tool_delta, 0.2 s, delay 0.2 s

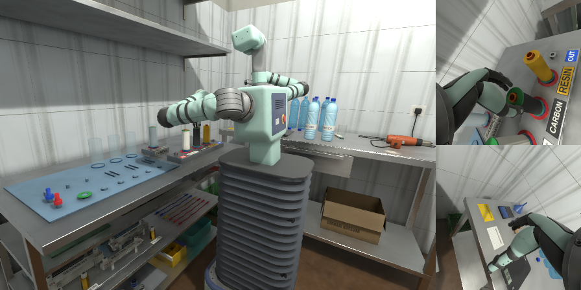R 246 79 1521, 0 100 1, 2 -1 100, 81, tips 13 -10 103, 18 89 104, 3 90 105. L -118 225 1256, 1 100 0, 47 0 -88, 46, tips 12 -10 105, 20 -68 105, 6 -68 106. Base. Camera 393, 1 26 97, 100 -3 0

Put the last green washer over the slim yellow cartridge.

R500500500 L475513477500500497506t500502500i500496500m500496499 B500500500
